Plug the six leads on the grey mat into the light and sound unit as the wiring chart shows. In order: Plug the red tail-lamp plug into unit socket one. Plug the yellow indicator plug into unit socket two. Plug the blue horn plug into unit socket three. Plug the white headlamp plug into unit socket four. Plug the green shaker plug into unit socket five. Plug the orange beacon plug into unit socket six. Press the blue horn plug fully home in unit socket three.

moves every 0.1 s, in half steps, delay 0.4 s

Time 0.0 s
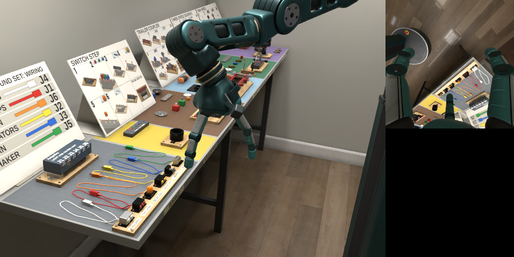C523 R516600465500600500401500514148t500416653i573542653m427542653e550532508

hold
B505500500
B518500500
B535500500
B547500501
B552500501
B549500501
B538500500
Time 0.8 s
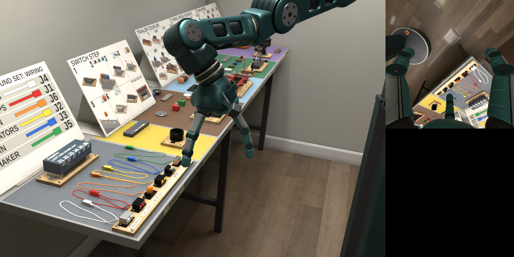C523 R514599465499600500401499514148t500416653i573542653m427542653e547532509

B521500500
hold
hold
hold
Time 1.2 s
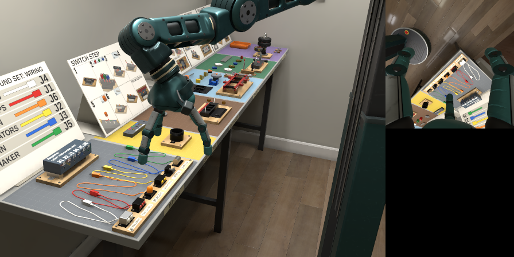C523 R493600468500600500401500514148t500416653i573542653m427542653e528532511

hold
hold
hold
hold
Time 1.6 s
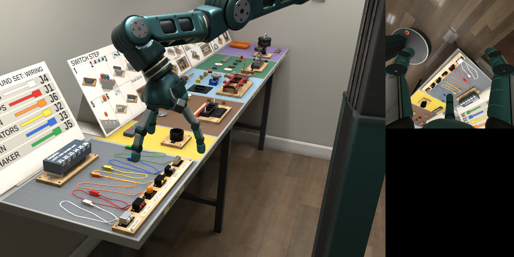C523 R490599469500600500401500513148t500416653i573542653m427542653e522532512

hold
hold
hold
Rt500504500i496498500m504498500
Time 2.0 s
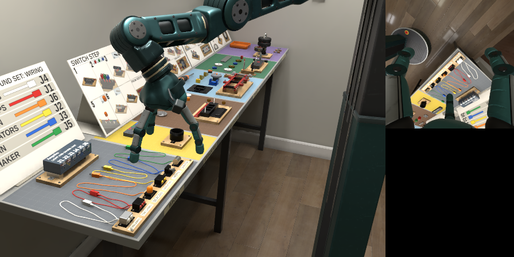C523 R488600469500600500401500513148t500416653i573542653m427542653e522532512

Rt500513503i486492504m514492504
Rt500533507i478487505m522487505
Rt500533506i478487504m522487504
Rt500533502i478487502m522487502
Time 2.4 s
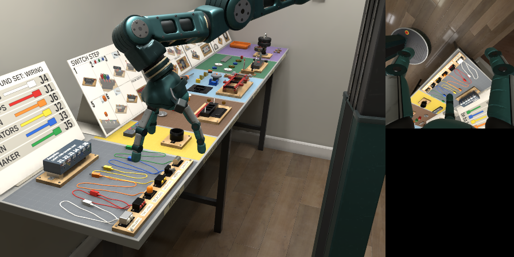C523 R489600469500600500401500513148t500416653i573542653m427542653e522532512

Rt500521499i478487499m522487499
Rt500515497i478487497m522487497
Rt500511496i482490496m521488496
Rt500511495i488493496m521488493
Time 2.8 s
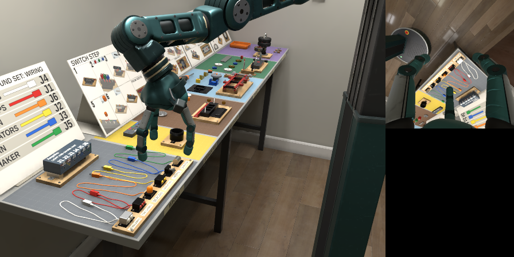C523 R489600469500600500401500513094t500450659i550529657m450529657e522532512

Rm520488491
Rm519489490
Rt500501499m517490489
R498500502m515491490
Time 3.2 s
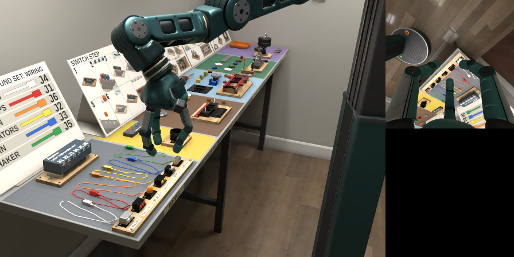C523 R489600469500600500401500513041t500471656i525515655m476514655e522532512

R490506506502508504500
R480510511506516508500
R471516519510524512500
R463516523510528516500
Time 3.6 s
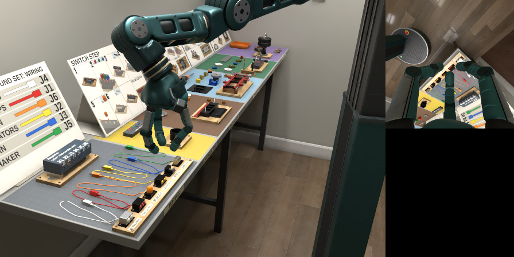C523 R489600469500600500401500513016t500476653i521512653m500500642e522532512

R463518525511530518500
R467514523511532518500
R471510523510532516500
R475508523508532516500
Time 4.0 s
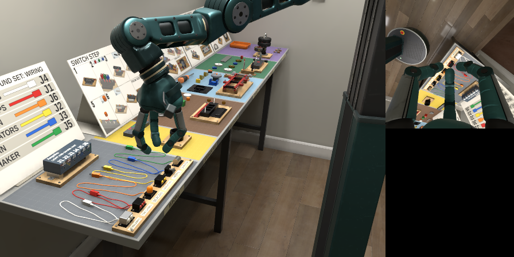C523 R484602472494600505404493526021t500476652i521512653m507496638e522533513

R479502525506534516500
R485500522506534516500
R489498522506534516500
R493496520504534516500
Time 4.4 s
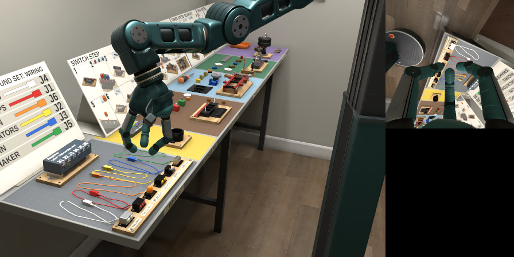C523 R478605476486598514412481543021t500476652i521512653m507496638e523541515

R495496520502534516500
R495494518502534514500
R495492516502534514500
R495492516500534514500
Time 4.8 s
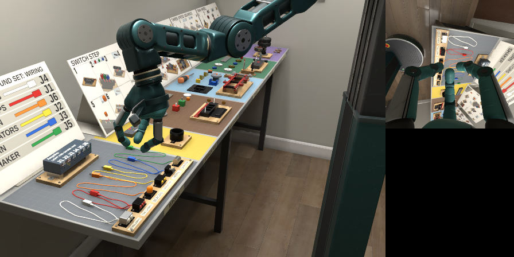C523 R474605481479595523427470562021t500476652i521512653m507496638e526549518

R495496518500534514500
R493496518498534514500
R489498516496534514500
R485498518496534514500
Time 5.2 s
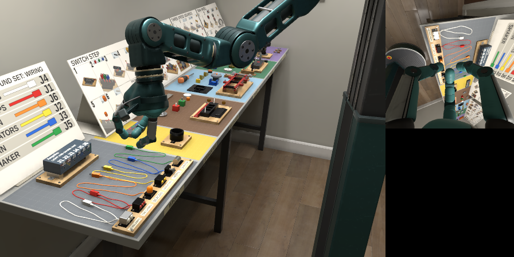C523 R472603486476592531451461578021t500476652i521512653m507496638e529556520

R483502521496534514500
R481502521494534514500
R479504523492534514500
R479504523492534514500
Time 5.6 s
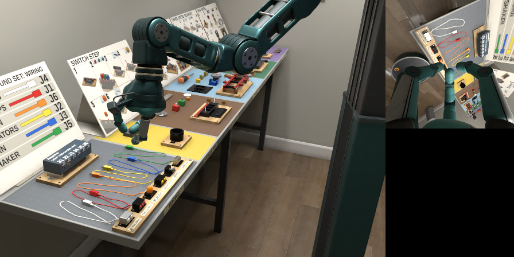C523 R471602489475590535476459588021t500476652i521512653m507496638e532560522

R479504523490532514500
R479504521490532514500
R479504523488532514500
R479502523488532514500
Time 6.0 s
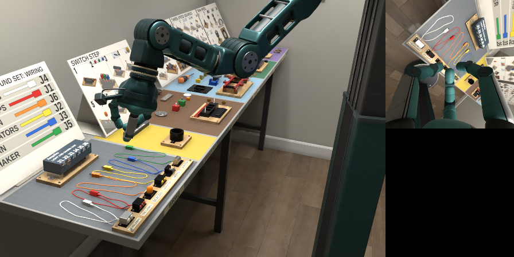C523 R466603494476590537503462593021t500476652i521512653m507496638e532563525

R479504523486532514500
R479504523486530514500
R479504523484530514500
R477502525484530514500
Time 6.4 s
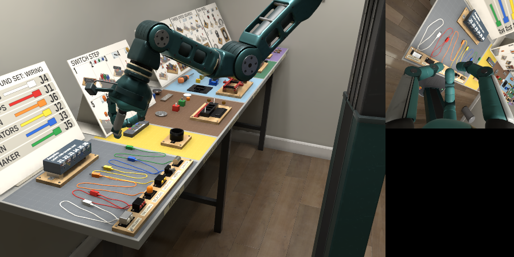C523 R462604498475590536528471592021t500476652i521512653m507496638e533566528

R477502523483530517500
R477504525483528517500
R479504525480528515500
R477502525481526517500
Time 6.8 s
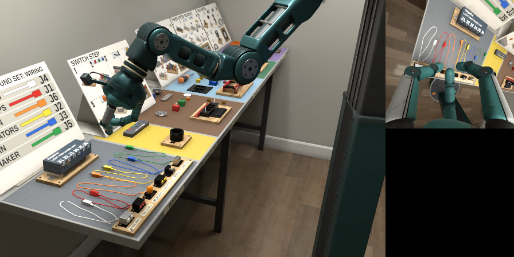C523 R457605503474591532550484585021t500476652i521512653m507496638e535569531

R477504525481526517500
R479504525481524517500
R483504519482520513500
R486502514486514510500
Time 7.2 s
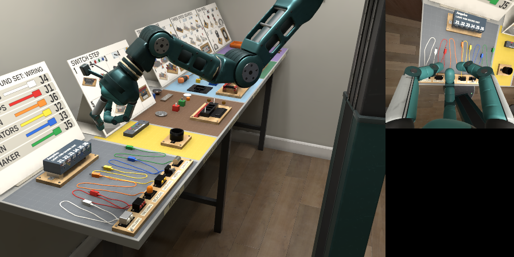C523 R453605507471592526565499576021t500476652i521512653m507496638e536573535

hold
R498500502498502502500
hold
hold
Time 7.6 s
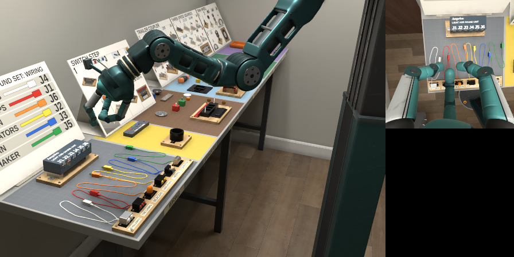C523 R448606512464592518577518561021t500476652i521512653m507496638e538576539

R500502500
R500510500e500512500
R500522500e500524500
R500536500e500538500
R500544500e502544500
R500554500e504548502
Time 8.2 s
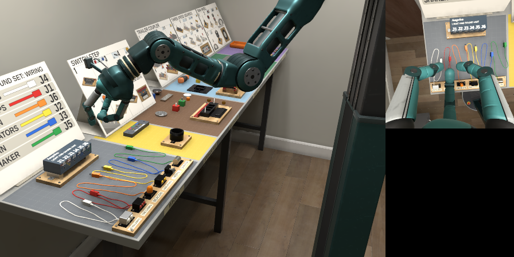C523 R447606512463591517578520559021t500476652i521512653m507496638e539577540

R500556500e504546502
R500550502e502544502
R500542502e500544500
R500542500e500546500
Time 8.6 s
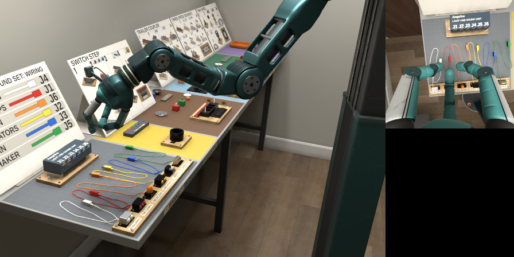C523 R447613512463591517578520559021t500476652i521512653m507496638e539584540

R500544500e500546500
R500546500e502546500
R500544500e500544500
R500544500e500544500
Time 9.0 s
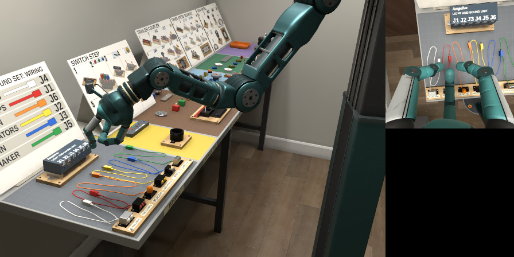C523 R447623512463591517578520559021t500476652i521512653m507496638e539593541

R500542500e500544500
R500544500e500544500
R500542500e500544500
R500544500e500544500
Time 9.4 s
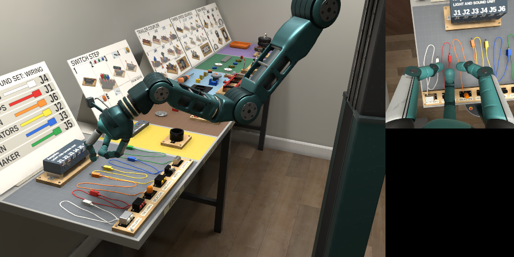C523 R447633512463591517578520559021t500476652i521512653m507496638e539602541

R500542500e500544500
R500540500e500544500
R500532500e498542498
R500520500e498530498
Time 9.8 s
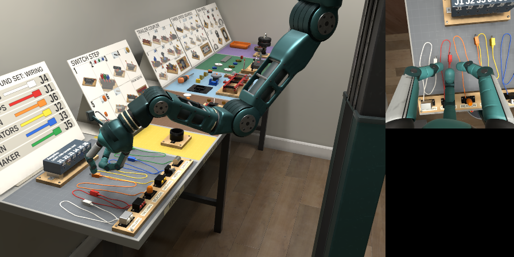C523 R447642512463591517578520559021t500476652i521512653m507496638e539612540

hold
hold
R500502500
R492516506498500498500
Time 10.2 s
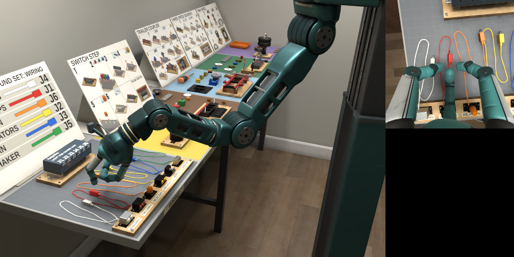C523 R447650512463591517578520559021t500476652i521512653m507496638e539621540

R484530510496500494500
R484540508496500492500
R490540504496500492500
R498534502
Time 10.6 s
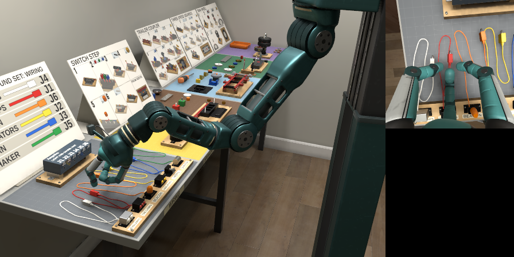C523 R447651512463591517578520559021t500476652i521512653m507496638e539622540

R500524502
R502514500500500498500
hold
hold
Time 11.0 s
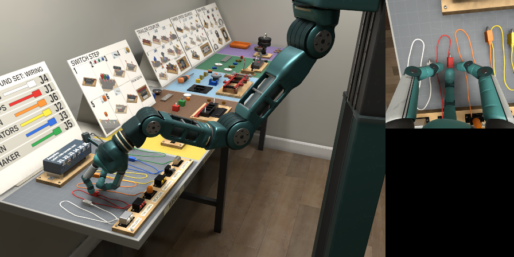C523 R445658514468594515579518559021t500476652i521512653m507496638e537621541

hold
Rt500511500i490494501
hold
Rt500509500i489494499
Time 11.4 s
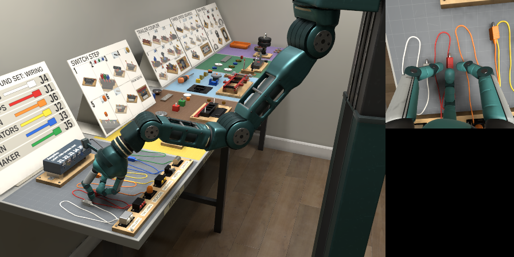C523 R445661514469594514579517559021t500476652i521512653m507496638e536621542

Ri487493497
Rt500504500i486492496
Rt500507498i485491494
Rt500510496i483490491
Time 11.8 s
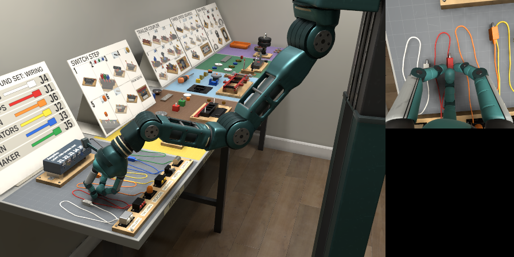C523 R445661514469594514579517559010t500485653i515509654m507496638e536621542

Rt500513494i484491490
Rt500516491i485492491
Rt500518489i487492491
Rt500519487i488493492
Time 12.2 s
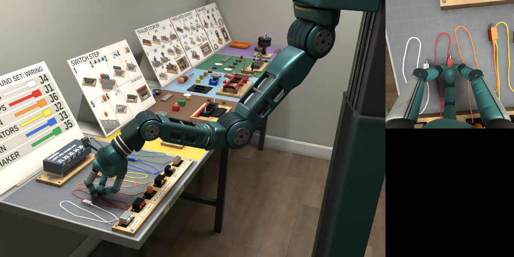C523 R445661514469594515579517559007t500485655i511506655m507496638e536621542

Rt500520487
R500504502i484491491
hold
R498502504
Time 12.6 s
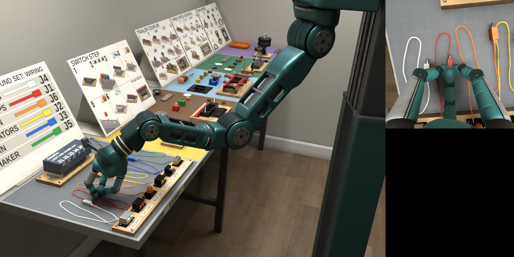C523 R445661514469594514579517559006t500487653i512507654m507496638e536621542

R496490506496502502500
R492474510492502502500
R483458519490502502500
R469452529492502504500
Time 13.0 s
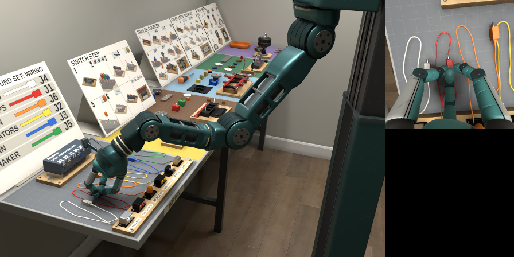C523 R445661514469594514579517559006t500489651i513508654m507496637e536621542

R453462547492502504500
R440476558492502502500
R442490556490502502500
R451496542490502504500
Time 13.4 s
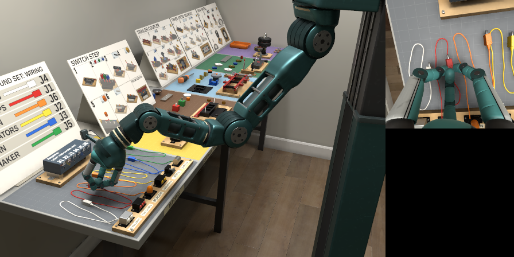C523 R442655516468594510580521557006t500489651i513508655m507496637e535621543

R465502527
R474502515496502502500
R486502506
hold
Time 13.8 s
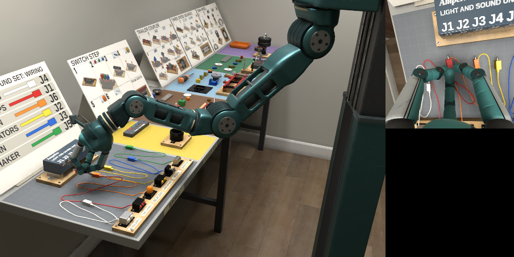C523 R431651527466594505580526554006t500489651i514508655m507496637e528616548

hold
hold
hold
R494502500506504498500
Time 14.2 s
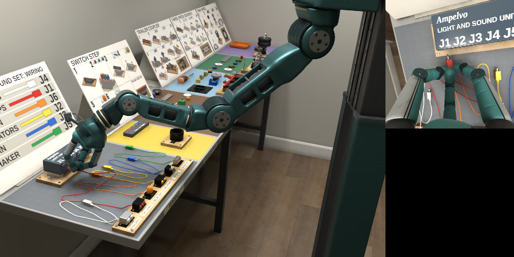C523 R426651530465594503580529552006t500489651i514508655m507496637e525612551

R488502500508508496500
R486500500506506498500
R488500502
R490500504
R490498506500502500500
R486498508
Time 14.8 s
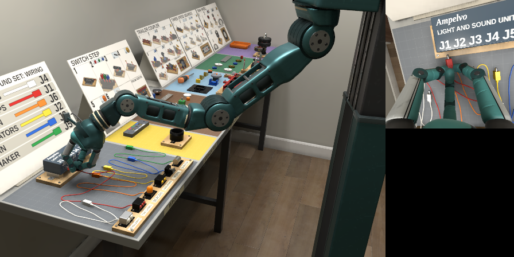C523 R425651530466594506582526551006t500489651i514508655m507496637e523610549

R488500506
R488500504
R488500504
hold
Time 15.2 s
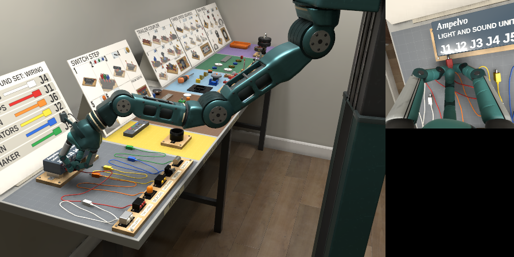C523 R423651530467594508583525550006t500490650i514508655m507496637e521608549

hold
R492500504
hold
hold
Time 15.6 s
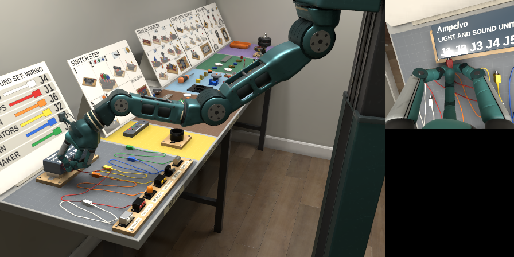C523 R422652531467594508583525550006t500490650i513508655m507496637e520606549

R492498504
R490498504
R490498504
hold
